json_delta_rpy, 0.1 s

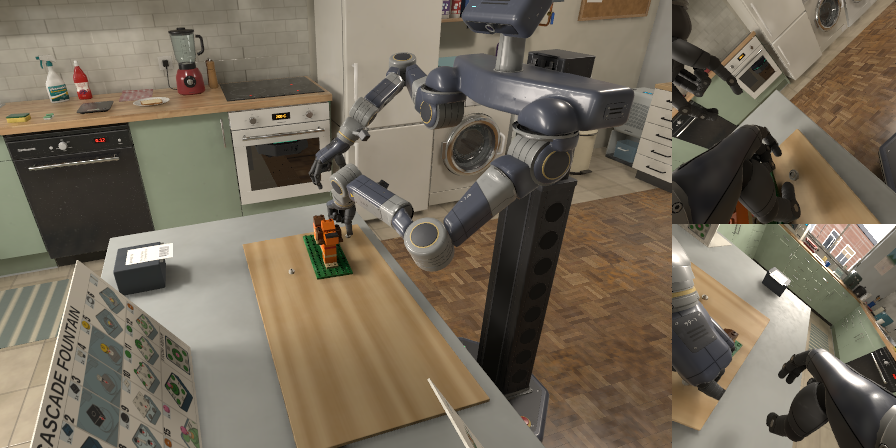R 402 -301 132, 0 0 -100, 100 -8 0, 51, tips 15 14 124, 24 80 126, 6 79 125, -10 40 66, -21 39 59. L 392 -169 31, -1 0 -100, 16 99 0, 24, tips 16 -20 106, 16 -74 108, 6 -44 74, -10 -40 66, -22 -39 60. Base. Camera 767 972 699, -25 -84 -47, -95 30 -3

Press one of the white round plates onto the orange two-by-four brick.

{"left": {"position": {"x": 0.2, "y": 0.2, "z": -3.3}, "rotation": {"roll": -0.2, "pitch": -0.3, "yaw": 0.0}, "grip": 0.19}}
